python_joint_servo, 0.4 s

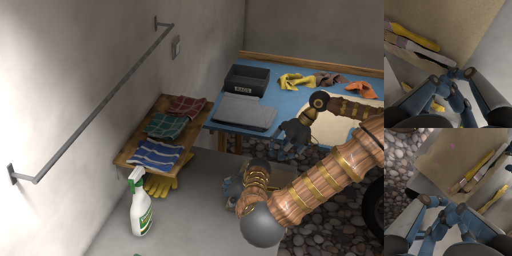R joints -18 -30 29 120 32 -68 -12, 440 -314 974, 44 24 -87, 89 -1 45, 13, tips 0 -12 175, -25 0 113, 0 20 179, 15 0 152. L joints 38 53 -123 101 26 -52 63, 539 -38 940, 29 -31 -91, -82 41 -40, 37, tips 0 10 175, -25 0 113, 0 -47 179, 15 0 152. Torso joints 666. Base. Camera 279 1205 2206, 26 -76 -59, -95 -32 -1
right.servo_j([-0.318, -0.528, 0.509, 2.095, 0.562, -1.193, -0.214])
right.gripper.move(0.013)
right.move_thumb(0.000, -0.012, 0.175)
right.move_index(-0.025, 0.000, 0.113)
right.move_middle(0.000, 0.020, 0.179)
right.move_ring(0.015, 0.000, 0.152)
left.servo_j([0.655, 0.932, -2.155, 1.759, 0.461, -0.904, 1.105])
left.gripper.move(0.037)
left.move_thumb(0.000, 0.010, 0.175)
left.move_index(-0.025, 0.000, 0.113)
left.move_middle(0.000, -0.047, 0.179)
left.move_ring(0.015, 0.000, 0.152)
torso.move(0.666)
base.move(0.000, 0.000, 0.000)

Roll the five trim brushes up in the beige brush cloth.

right.move_index(-0.026, 0.000, 0.114)
right.move_ring(0.017, 0.000, 0.150)
left.servo_j([0.655, 0.932, -2.155, 1.758, 0.462, -0.902, 1.104])
left.gripper.move(0.024)
left.move_thumb(0.000, 0.003, 0.173)
left.move_index(-0.026, 0.000, 0.113)
left.move_middle(0.000, -0.041, 0.180)
left.move_ring(0.017, 0.000, 0.150)
